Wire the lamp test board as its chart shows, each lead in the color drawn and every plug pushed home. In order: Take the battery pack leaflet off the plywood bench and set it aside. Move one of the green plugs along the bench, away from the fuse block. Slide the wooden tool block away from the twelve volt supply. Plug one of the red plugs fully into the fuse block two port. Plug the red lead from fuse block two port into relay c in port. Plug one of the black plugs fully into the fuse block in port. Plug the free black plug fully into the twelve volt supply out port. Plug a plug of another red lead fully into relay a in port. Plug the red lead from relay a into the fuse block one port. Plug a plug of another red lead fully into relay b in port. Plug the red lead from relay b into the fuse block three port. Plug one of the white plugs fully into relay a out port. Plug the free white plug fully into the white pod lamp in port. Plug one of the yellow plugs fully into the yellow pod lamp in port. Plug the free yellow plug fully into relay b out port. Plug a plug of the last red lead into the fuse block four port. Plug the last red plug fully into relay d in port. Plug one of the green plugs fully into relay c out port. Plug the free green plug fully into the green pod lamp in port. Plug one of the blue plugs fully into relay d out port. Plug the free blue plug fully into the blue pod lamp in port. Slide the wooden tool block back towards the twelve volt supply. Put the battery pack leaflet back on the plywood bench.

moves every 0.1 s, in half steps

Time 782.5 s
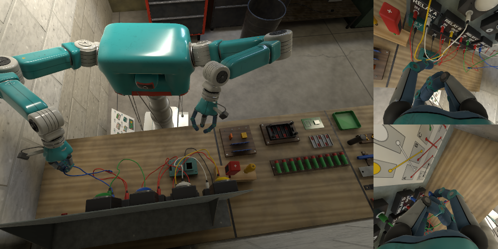C566 R392677283490586450519551584000t500522580i505500621m500493598r495500622e344636358 L516668319482580443476440424000t500478580i515500623m500507598r485500623e587632387

Le506518489
Le507522484
Le505524483
Le504524484
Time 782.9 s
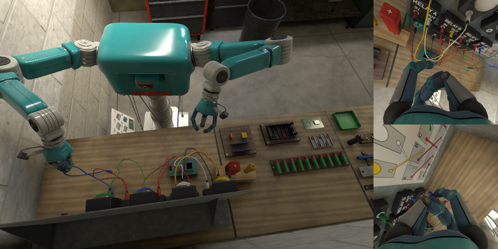C566 R392677283490586450519551584000t500522580i505500621m500493598r495500622e344636358 L516668319482580443476440424000t500478580i515500623m500508598r485500623e588636384

Le504524484
Le504524484
L497498503e501522482
L479498502499502501500e493514473
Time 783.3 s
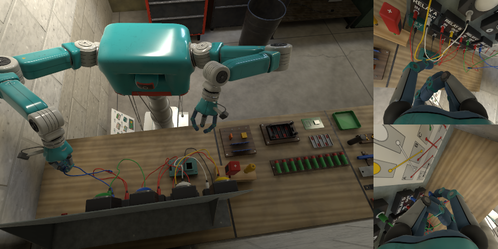C566 R392677283490586450519551584000t500522580i505500621m500492598r495500622e344636358 L516668319482580443476440424000t500478580i515500623m500508597r485500623e589641381

L456500502499506501500
L428502502496508501500
L408502503494510503500
L398504504494512503500
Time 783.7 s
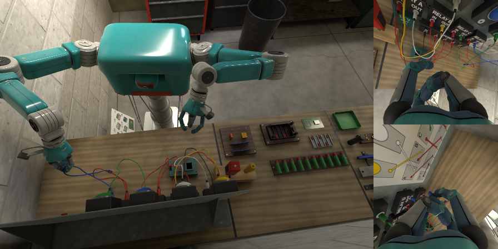C566 R392677283490586450519551584000t500522580i505500621m500493598r495500622e344636358 L505669319479578442473438426000t500478580i515500623m500507598r485500623e582641370

L397504503494512503500
L397504503494510503500e427488434
L397508503494510503500e423488442
L398514504493510504500e419494446
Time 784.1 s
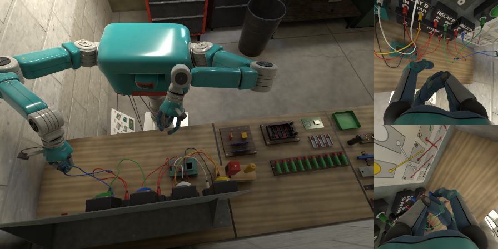C566 R392677283490586450519551584000t500522580i505500621m500492598r495500622e344636358 L480671319472576441468434432000t500478580i515500623m500508598r485500623e566639356

L398520504492508503500
L402526503490504504500
L402534503489502506500
L405540503487502507500
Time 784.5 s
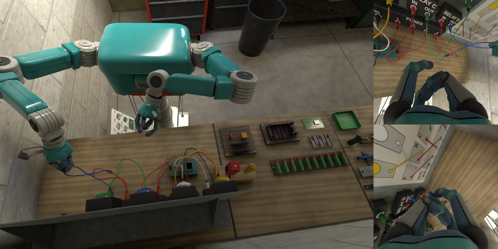C566 R392677283490586450519551584000t500522580i505500621m500493598r495500622e344636358 L458677319468570437467429438000t500478580i515500623m500507598r485500623e547640345

L408542503487502507500e411520469
L408544503487500507500e408522474
L407544504487500507500e405526480
L408544497486498509500
